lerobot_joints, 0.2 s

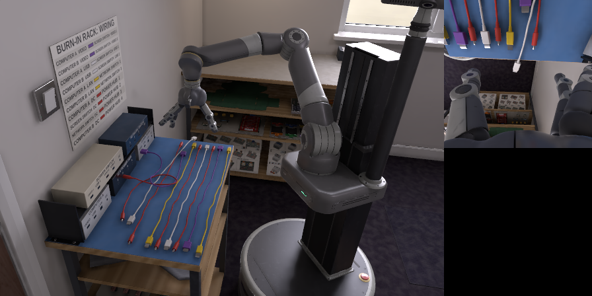R joints 105 50 86 102 -80 95 -4, 404 -383 62, 0 0 -100, 84 -54 0, 152, tips 0 -91 176, 30 125 157, 0 90 178, -30 125 157. Torso joints 534. Base. Camera 811 856 756, -34 -78 -52, -92 38 3
{"j1.pos": 104.8, "j2.pos": 49.9, "j3.pos": 86.1, "j4.pos": 102.0, "j5.pos": -79.8, "j6.pos": 95.1, "j7.pos": -3.9, "grip.pos": 100, "thumb_x.pos": 0.0, "thumb_y.pos": -91.4, "thumb_z.pos": 176.5, "index_x.pos": 30.3, "index_y.pos": 124.8, "index_z.pos": 157.0, "middle_x.pos": 0.0, "middle_y.pos": 89.7, "middle_z.pos": 178.3, "ring_x.pos": -30.3, "ring_y.pos": 125.0, "ring_z.pos": 156.8, "t1.pos": 534.2, "forward.pos": 0.0, "left.pos": 0.0, "turn_left.pos": 0.0}

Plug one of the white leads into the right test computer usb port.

{"j1.pos": 104.9, "j2.pos": 49.9, "j3.pos": 86.4, "j4.pos": 102.6, "j5.pos": -80.5, "j6.pos": 94.9, "j7.pos": -3.1, "grip.pos": 92, "thumb_x.pos": 0.0, "thumb_y.pos": -82.0, "thumb_z.pos": 176.1, "index_x.pos": 30.3, "index_y.pos": 124.8, "index_z.pos": 157.1, "middle_x.pos": 0.0, "middle_y.pos": 78.4, "middle_z.pos": 178.3, "ring_x.pos": -30.3, "ring_y.pos": 124.9, "ring_z.pos": 156.9, "t1.pos": 534.3, "forward.pos": 0.0, "left.pos": 0.0, "turn_left.pos": 0.0}
